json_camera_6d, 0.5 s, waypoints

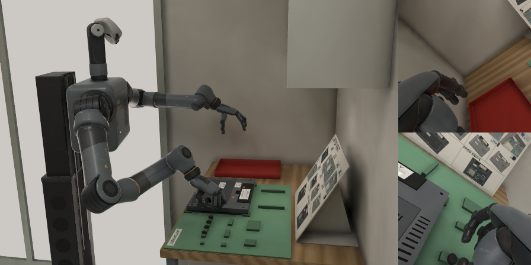R 42 278 1507, 3 97 24, 93 6 -36, 12, tips 18 26 107, 26 64 108, 6 44 74, -13 40 66. L 164 -16 2008, 21 94 28, -98 20 7, 85, tips 17 4 124, 28 -97 125, 6 -98 125, -17 -97 121. Base. Camera 666, -3 -97 -23
{"right": {"position": [0.042, 0.278, 1.507], "rotation": [0.363, -0.238, 0.901, 0.931, 0.061, -0.359], "gripper": 0.012, "thumb": [0.018, 0.026, 0.107], "index": [0.026, 0.064, 0.108], "middle": [0.006, 0.044, 0.074], "ring": [-0.013, 0.040, 0.066]}, "left": {"position": [0.164, -0.016, 2.008], "rotation": [-0.013, 0.289, -0.957, -0.977, 0.199, 0.074], "gripper": 0.085, "thumb": [0.017, 0.004, 0.124], "index": [0.028, -0.097, 0.125], "middle": [0.006, -0.098, 0.125], "ring": [-0.017, -0.097, 0.121]}, "base": [0.000, 0.000, 0.000]}

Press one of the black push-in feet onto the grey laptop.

{"right": {"position": [0.042, 0.287, 1.508], "rotation": [0.363, -0.231, 0.903, 0.932, 0.066, -0.358], "gripper": 0.013, "thumb": [0.018, 0.026, 0.107], "index": [0.026, 0.067, 0.109], "middle": [0.006, 0.044, 0.076], "ring": [-0.013, 0.040, 0.067]}, "left": {"position": [0.165, -0.016, 2.008], "rotation": [-0.013, 0.290, -0.957, -0.977, 0.199, 0.074], "gripper": 0.085, "thumb": [0.017, 0.004, 0.124], "index": [0.028, -0.098, 0.125], "middle": [0.006, -0.098, 0.125], "ring": [-0.018, -0.098, 0.121]}, "base": [0.000, 0.000, 0.000]}
